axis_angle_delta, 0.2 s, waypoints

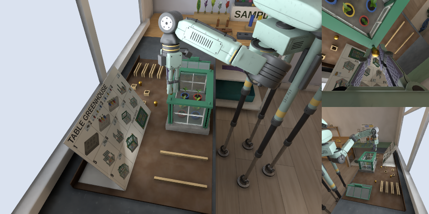R 704 54 246, 8 23 -97, -7 97 22, 19. Base. Camera 939 649 750, -22 -69 -69, -95 33 -2

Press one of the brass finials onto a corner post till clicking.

position: 0.1 0.4 -0.6; rotation: 1.00 0.04 -0.05 0.2; gripper: 0.0
base: 0.0 0.0 0.0
